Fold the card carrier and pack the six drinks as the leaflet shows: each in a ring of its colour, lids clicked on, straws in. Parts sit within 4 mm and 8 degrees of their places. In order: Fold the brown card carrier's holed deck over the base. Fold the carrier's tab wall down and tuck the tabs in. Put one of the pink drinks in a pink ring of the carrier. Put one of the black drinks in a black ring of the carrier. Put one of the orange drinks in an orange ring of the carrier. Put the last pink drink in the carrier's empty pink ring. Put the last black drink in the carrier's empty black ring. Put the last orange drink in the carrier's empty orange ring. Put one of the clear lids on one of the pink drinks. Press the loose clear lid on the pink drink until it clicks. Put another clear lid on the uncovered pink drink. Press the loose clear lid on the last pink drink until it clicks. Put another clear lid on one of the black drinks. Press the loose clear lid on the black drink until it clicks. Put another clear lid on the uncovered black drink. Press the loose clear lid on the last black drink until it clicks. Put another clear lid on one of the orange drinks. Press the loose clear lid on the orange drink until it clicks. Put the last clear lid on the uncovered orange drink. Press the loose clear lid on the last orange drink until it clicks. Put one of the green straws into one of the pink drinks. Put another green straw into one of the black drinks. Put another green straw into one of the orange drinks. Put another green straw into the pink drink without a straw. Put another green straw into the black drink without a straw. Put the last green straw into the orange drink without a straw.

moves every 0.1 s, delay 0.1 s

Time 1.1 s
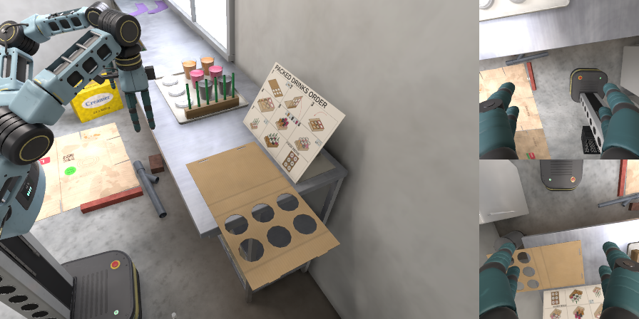C545 R432615411500600500469500595112t519434631i519566631m481566631r481434631e388593358 L382637501500600500531500405112t519566631i519434631m481434631r481566631e308601497

R499500498 L499499498
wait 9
R499497498e501499501 L499497499
R499491498e501492501 L499490499e501491500
R499481498e501483502 L499481499e501482500
R499472498e501478504 L499472498e502474499
R498466498e501477508 L499465498e502469498
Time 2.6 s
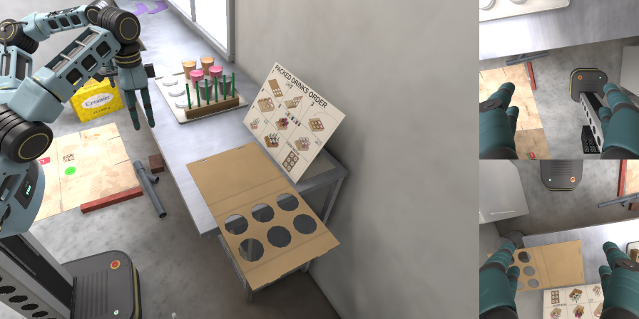C545 R432611411500600500469500595112t519434631i519566631m481566631r481434631e388588358 L382634501500600500531500405112t519566631i519434631m481434631r481566631e308597497

R498466498e501476507 L499466498e502469498
R499468498e501475505 L499468499e502470499
R499470498e501473502 L500470499e502471500
R499475498e501470498 L500474499e501472501
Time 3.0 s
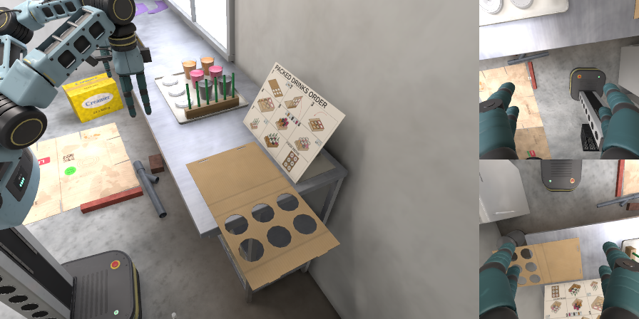C545 R432601411500600500469500595112t519434631i519566631m481566631r481434631e388580359 L382623501500600500531500405112t519566631i519434631m481434631r481566631e309587496

R499482498e500473495 L499481498e500478502
hold
hold
hold
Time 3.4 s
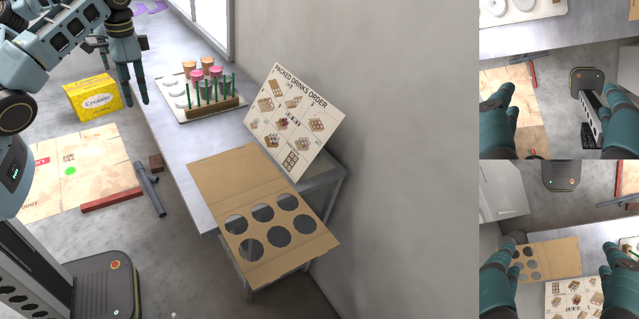C545 R432595411500600500469500595112t519434631i519566631m481566631r481434631e388573358 L382618501500600500531500405112t519566631i519434631m481434631r481566631e308582497

hold
hold
hold
R501508491502496499500t500507500i500493500m500493500r500507500 L499497498t500493500i500507500m500507500r500493500
R504518484505492498500t500512500i500488500m500488500r500512500e506487459 L499495498t500488500i500512500m500512500r500488500
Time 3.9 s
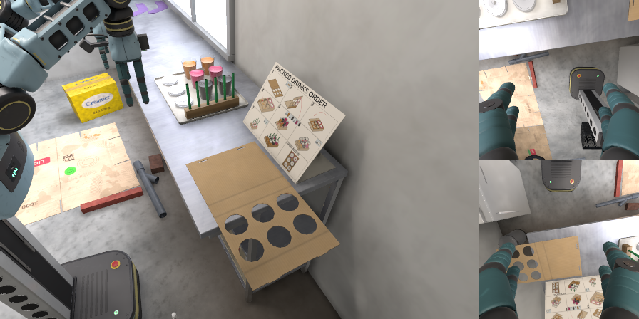C545 R432595411500600500469500595112t519434631i519566631m481566631r481434631e388572357 L382618501500600500531500405112t519566631i519434631m481434631r481566631e308582497

R508531473508485496500t500511500e514486432 Lt500488500i500512500m500512500r500488500
R510542464512479495500t500509499i500490499m500490499r500510499e519494417 Lt500489500i500511500m500511500r500489500
R512550458514474493500t500511501i500483502m500483502r500517502e524507409 Lt500489500i500511500m500511500r500489500
R512555456515471493500t500503500i500497500m500497500r500503500 Lt500489495i500511497m500511497r500489497
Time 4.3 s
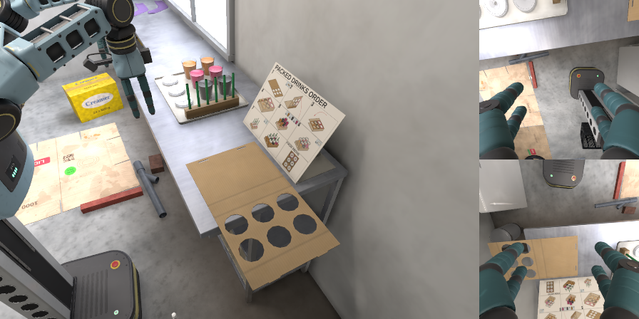C545 R436605404503600509455494589088t519448631i519552631m481552631r481448631e393569333 L382617501500600500531500405087t519551631i519448631m481448631r481552631e309581496

R512558455516470493500t500514500i500479500m500479500r500521500 Lt500489489i500511492m500511492r500489492
R512559455516470493500t500498500i500504499m500504499r500496499 Lt500483482i500514485m500514485r500486485
R512560454516470493500 Lt500486485i500516483m500516483r500485483
R513560453515470493500 L499499499t500494496i500510495m500510495r500491495
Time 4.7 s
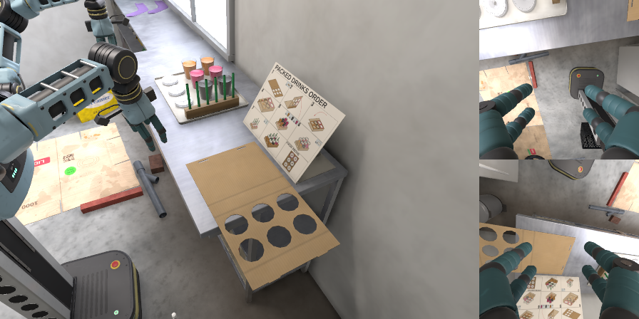C545 R441624390505596527428485568070t519455632i519542632m481542632r481458632e398579307 L382617501500600500531500405054t519533618i519463622m481463622r481537622e308581496

R514560453515470493500t500497499 Lt500490497i500519492m500519492r500480492
R515560453515471493500 Lt500499499i500502499m500502499r500498499
R515561454515471492500 Lt500488493i500516491m500516491r500483491
R515561454515471492500 Lt500503498i500495497m500495497r500505497
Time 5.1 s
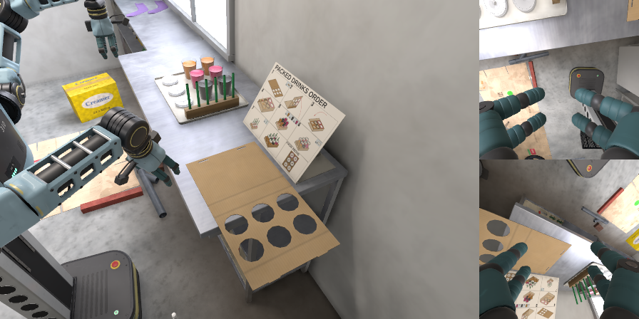C545 R445642376501590544409482538083t519450631i519550631m481550631r481451631e399597289 L383617501500600500531500405032t519525613i519477615m481477615r481523615e308581496

R515561454515471492500 Lt500495496i500508493m500508493r500492493
R516561454515471492500 Lt500506500i500492499m500492499r500508499
R516561454515471492500 Lt500504501i500494500m500494500r500506500
R516560454515471492500e505529498 Li500492502m500492502r500508502
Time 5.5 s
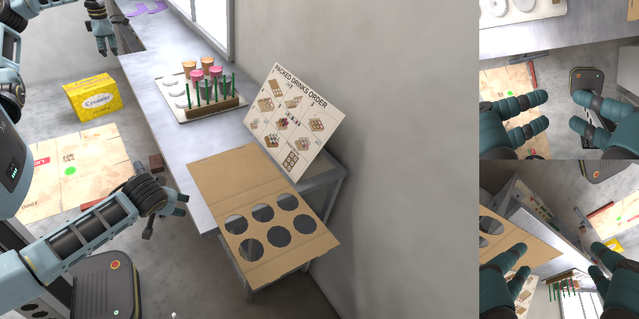C545 R450661363491581557401486505083t519450631i519550631m481550631r481450631e397611281 L383617501500600500531500405029t519524610i519479610m481479610r481521610e308581496

R516559455515471492500e510525506
R515555458514473492500e516524513
R512546466512478493500e517520516
R509534474509483495500e515517516
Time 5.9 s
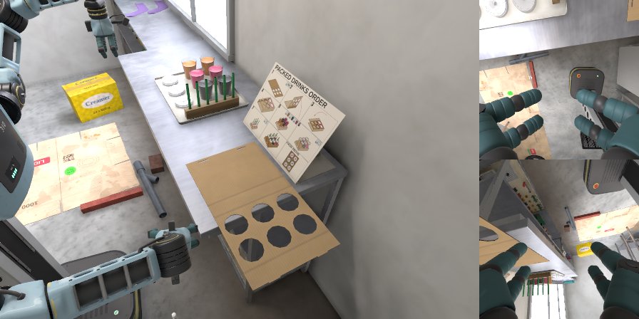C545 R455680349478573565404494473083t519450631i519550631m481550631r481450631e401619283 L383617501500600500531500405038t519527612i519473612m481473612r481527612e308581496

R505520485506490496500
R501510492
hold
hold
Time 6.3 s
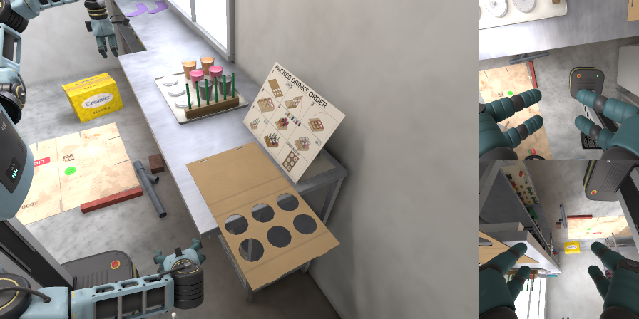C545 R457687344473569567407500462083t519450631i519550631m481550631r481450631e403622286 L383617501500600500531500405038t519527612i519473612m481473612r481527612e308582496

hold
hold
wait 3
L497499500
hold
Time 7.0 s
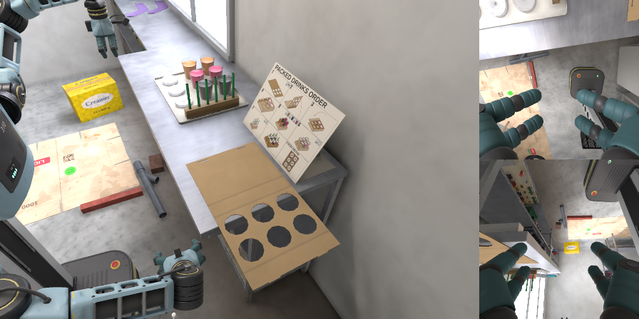C545 R457687344473569567408501462083t519450631i519550631m481550631r481450631e403622286 L383617501500600500531500405038t519527612i519473612m481473612r481527612e308582496

hold
hold
R499499500
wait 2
L499500500
L499503502500502499500
L500508506500505498500
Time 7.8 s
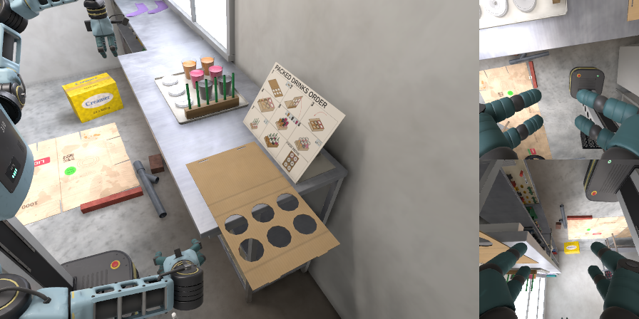C545 R457687344473569567407501462083t519450631i519550631m481550631r481450631e403622286 L382617501500600500530500405038t519527612i519473612m481473612r481527612e308582497

L501516510501509496500e494507505
L503524515501513493500e491510506
L505533519502519491500e488515509
L507541521502525489500e486521511
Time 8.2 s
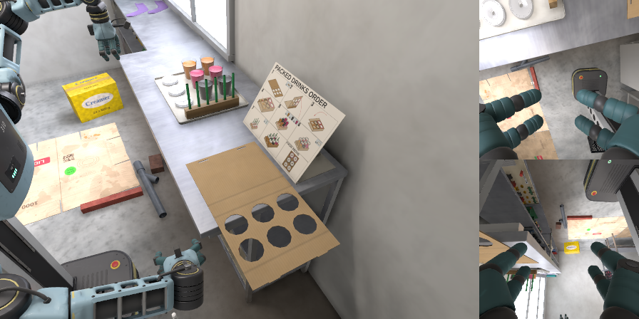C545 R457687344473569567408501462083t519450631i519550631m481550631r481450631e403622286 L384623505506600500518499402038t519527612i519473612m481473612r481527612e306585499

L509550520503531487500e485527514
L513558516505537485500e484533515
L518565508507544482500e484540516
L524570497509551479500e486545516
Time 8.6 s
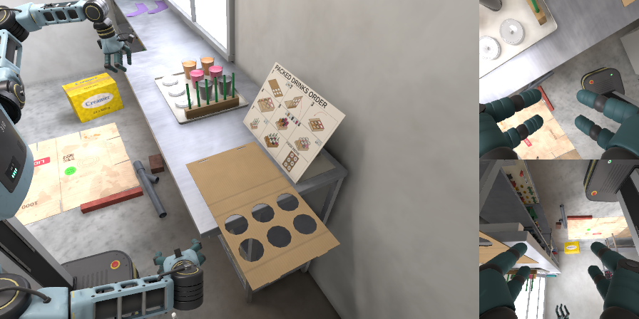C545 R457687344473569567407501462083t519450631i519550631m481550631r481450631e403622286 L388641511520598499481503402038t519527612i519473612m481473612r481527612e301594503

L532572483512557474500e487551515
L543568467517563467500e492557514
L557557451523567458500e500566513
L574536436531568446500e510575512
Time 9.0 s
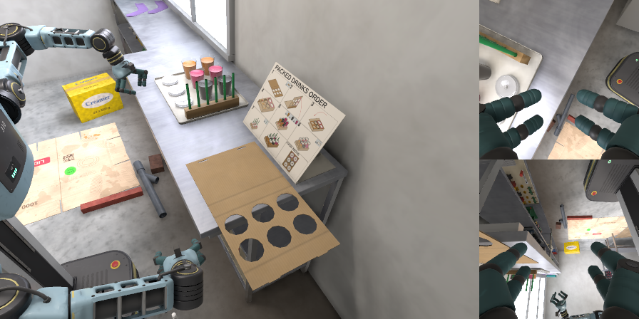C545 R457687344473569567407501462083t519450631i519550631m481550631r481450631e403622286 L401662504548588492431531435038t519527612i519473612m481473612r481527612e298611508

L588507423540565434500e522580507
L594472412547559422500e537578501
L589438398552551412500e551572495
L571411381551543405500
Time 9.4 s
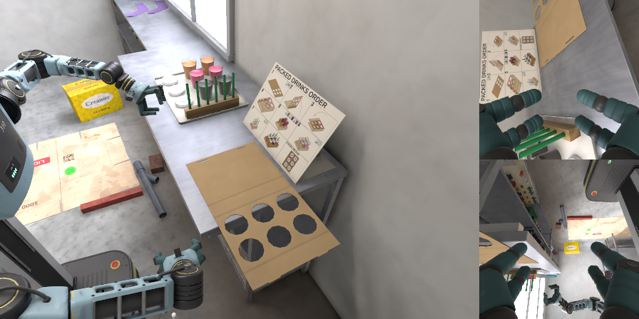C545 R457687344473569567407501462083t519450631i519550631m481550631r481450631e403622286 L430659480588541475460591508038t519527612i519473612m481473612r481527612e307636509

R499499499 L544396367546537404500
L512396357539536407500e582537477
L482410351534537415500e584522472
L457433348532542423500e584508468
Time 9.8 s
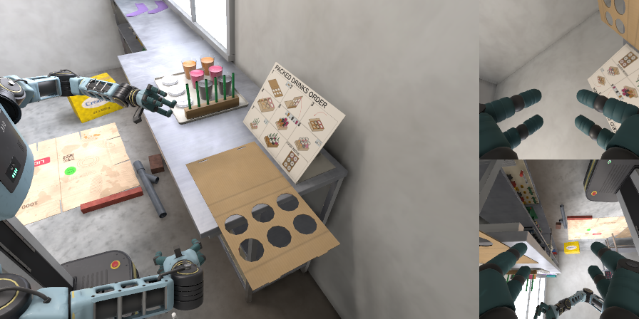C545 R457687344473569567407501462083t519450631i519550631m481550631r481450631e403622286 L441626438576471442560567544038t519527612i519473612m481473612r481527612e330650503

L438461350534546432500e582495464
L426493358538549439500e578483461
L420524371544549445500e572475458
L421552391550548449500e566465456
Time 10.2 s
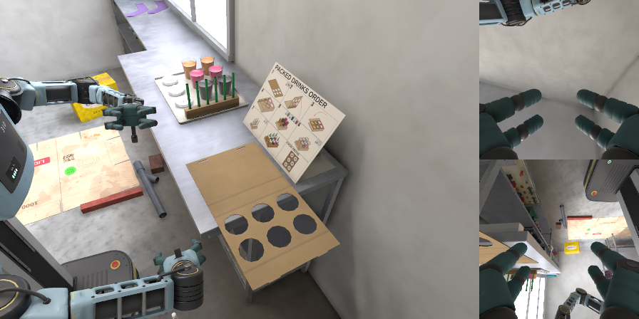C545 R457687344473569567407501462083t519450631i519550631m481550631r481450631e403622286 L419618391512467406599495514038t519527612i519473612m481473612r481527612e355648491

L430574415555545453500e559461453
L446588442558541457500e552457451
L464593468560535459500e543456452
L484589490561529461500e536454452
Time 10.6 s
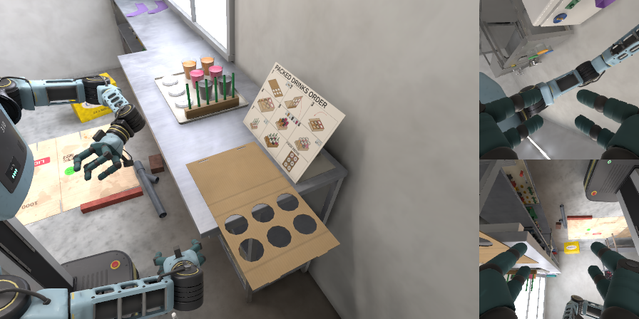C545 R457687343473569567408501462083t519450631i519550631m481550631r481450631e403622286 L399644368465529411579458455038t519527612i519473612m481473612r481527612e371637477

L501579508559524463500e528457454
L515565520556518466500e522459457
L524549527551514468500e516464459
L529534530545510470500e512469462
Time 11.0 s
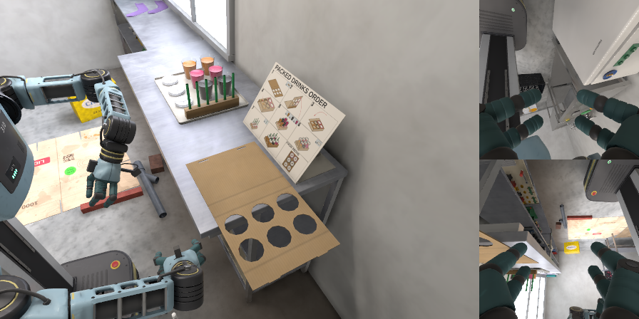C545 R457687343473569567408501462083t519450631i519550631m481550631r481450631e403622286 L401668372471584455549473417038t519527612i519473612m481473612r481527612e379624464

L530521529538507473500e508473468
L528512525531504477500e505479474
L523505520524502482500e503485480
L516501514517501487500
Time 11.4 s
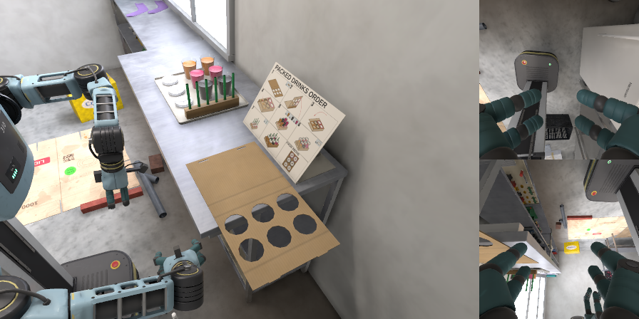C545 R457687344473569567408501462083t519450631i519550631m481550631r481450631e403622286 L411675381493599491539495408038t519527612i519473612m481473612r481527612e381617455

L509499509510501492500
hold
hold
hold
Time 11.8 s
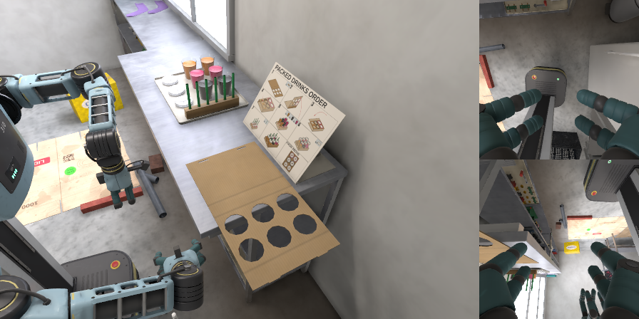C545 R457687344473569567407501462083t519450631i519550631m481550631r481450631e403622286 L414674383500600500538500408038t519527612i519473612m481473612r481527612e381615453

hold
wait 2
B502499500
B507495501
B516489503
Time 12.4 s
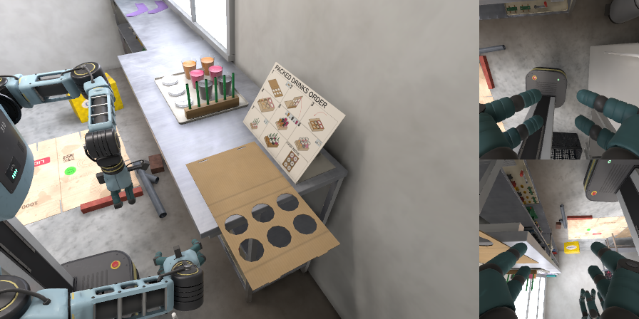C545 R458686343473569567408501462083t519450631i519550631m481550631r481450631e404622285 L414674383500600500538500408038t519527612i519473612m481473612r481527612e383615453

B524483504
B532477505
B539473505
B545469506
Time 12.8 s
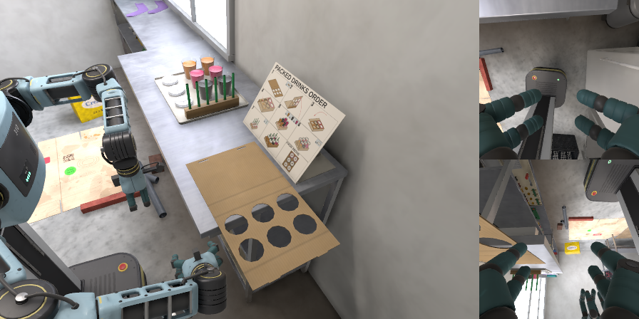C545 R474687341472569567408501461083t519450631i519550631m481550631r481450631e421622282 L430674380500600500540500408038t519527612i519473612m481473612r481527612e397616449

B549466507
B552464508
B554463508
B555462509
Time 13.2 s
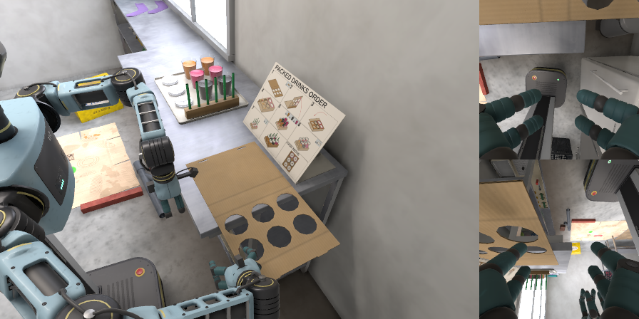C545 R501687336470569566409501459083t519450631i519550631m481550631r481450631e449622277 L456674375500600500542500409038t519527612i519473612m481473612r481527612e421615443

B554463509
B552464508
B549466507
B545469506
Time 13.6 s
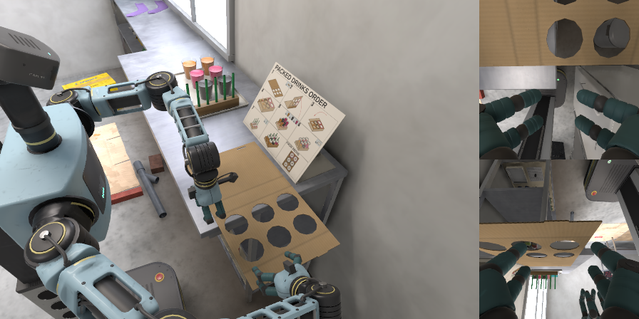C545 R529687333469569565410500456083t519450631i519550631m481550631r481450631e478622272 L483675370500600500544500410038t519527612i519473612m481473612r481527612e446615438

B539473506
B532477505
L497499501 B525482504
B517488502
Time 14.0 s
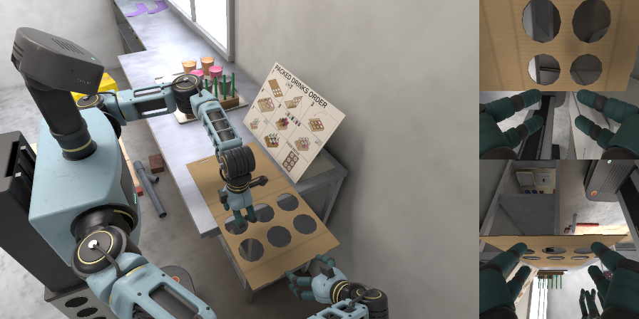C545 R547687331468569565411500455083t519450631i519550631m481550631r481450631e496621269 L500675368500600500545500411038t519527612i519473612m481473612r481527612e462615435

B508494501
hold
hold
hold
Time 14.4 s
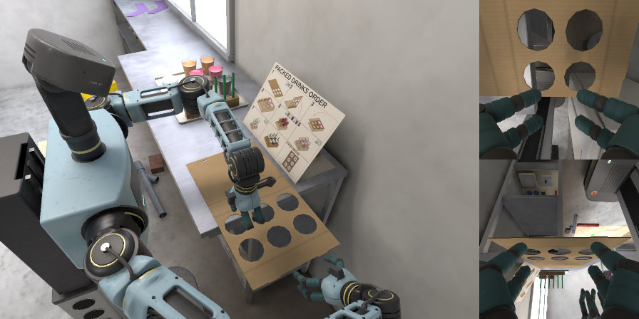C545 R548686331468569565411501455083t519450631i519550631m481550631r481450631e499621268 L502674367500600500545500411038t519527612i519473612m481473612r481527612e464615434

hold
hold
hold
hold
